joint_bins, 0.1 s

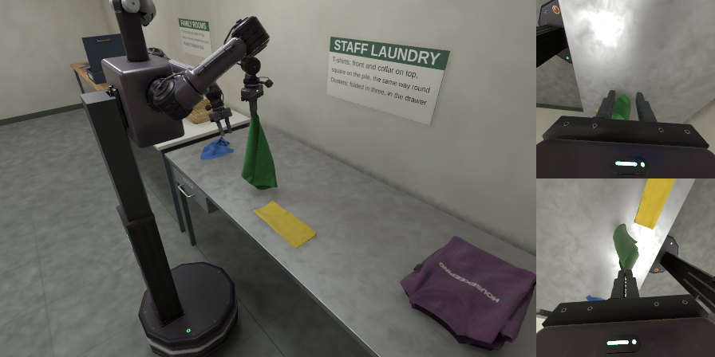R joints 126 21 -117 103 -70 30 54, 462 -72 1215, 0 0 -100, -90 -43 0, 2. L joints 93 60 -111 110 -56 4 56, 451 192 1044, 6 -31 -95, 99 12 2, 37. Torso joints 901. Base. Camera -227 -1152 1693, 48 69 -54, 81 -59 -4

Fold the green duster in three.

128 128 127 127 130 129 117 10 123 133 128 131 137 128 128 85 128 128 128 128
